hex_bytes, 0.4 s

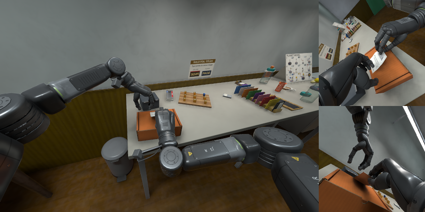R -1 323 385, -8 50 86, -6 -87 50, 0, tips 15 42 123, 22 53 125, 4 53 125, -12 49 121, -28 51 109. L -73 312 439, 1 100 0, -99 1 -15, 36, tips 15 -21 125, 21 -72 125, 4 -72 125, -12 -73 122, -28 -75 110. Base. Camera 446, 0 57 82, 100 0 0

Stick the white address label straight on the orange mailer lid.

7F274D814800800800FFF8008008008008008008008008008008008008008008007C159298D7F88038039F6800800800800800800800800800800800800800800800800800800
